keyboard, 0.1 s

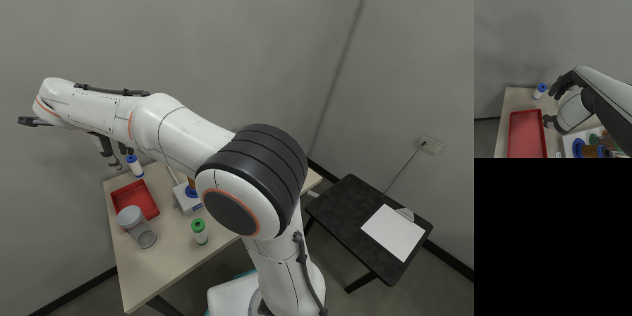R -400 414 466, -11 99 -2, -9 1 100, 55, tips 21 28 176, 34 105 178, 8 105 177, -14 57 94, -30 55 85. Camera 609, 0 67 74, 100 0 0

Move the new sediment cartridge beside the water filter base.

> a5 f1 w10 e4 j1
